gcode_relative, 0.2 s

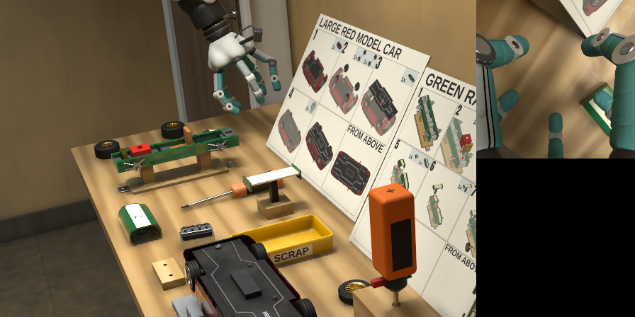R 736 63 93, 31 -28 -91, -87 30 -39, 93, tips 0 -54 147, 51 -17 147, 32 44 147, -32 44 147, -50 -16 147. Base. Camera 215 -1505 628, 27 89 -38, 94 -33 -11

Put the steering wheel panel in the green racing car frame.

G91 G1 X44.8 Y12.4 Z-2.0 A-6.8 B-9.9 C-5.1 S85.1
M100 (thumb) 0.0 3.7 0.0
M100 (ring) 2.0 -2.6 0.0
M100 (little) 2.1 1.0 0.0
